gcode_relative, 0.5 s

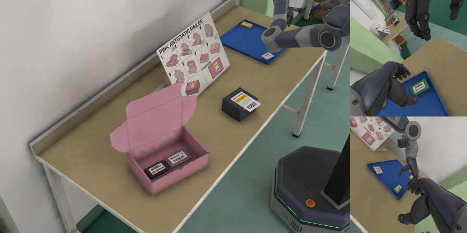R 450 -189 172, 17 12 -98, 80 56 21, 72, tips 15 3 124, 21 90 125, 4 90 125, -12 91 122, -28 91 108. L 576 -86 102, 1 -3 -100, -39 92 -3, 60, tips 15 -10 124, 21 -84 125, 4 -84 125, -12 -85 122, -28 -87 110. Base. Camera -686 1440 1241, 60 -39 -69, -54 -84 1

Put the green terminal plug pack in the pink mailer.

T1 G91 G1 X-0.2 Y0.3 Z0.1 A0.0 B0.0 C0.0 S72.4
T2 G91 G1 X4.2 Y-6.1 Z-38.8 A0.3 B0.0 C-0.5 S59.3
